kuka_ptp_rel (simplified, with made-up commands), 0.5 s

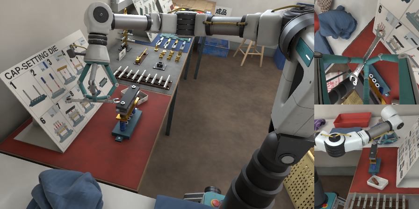R joints 80 23 -73 65 -81 83 -68, 616 57 131, -13 46 -88, 27 -84 -48, 4, tips 0 -16 166, 4 1 166, -4 1 166. Torso joints 312. Base. Camera 313 574 597, 15 -79 -60, -96 -25 9

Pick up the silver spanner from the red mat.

PTP_REL {A1 -0.37, A2 0.12, A3 0.01, A4 0.17, A5 -0.13, A6 -0.43, A7 -0.74}
GRIP(8.5)
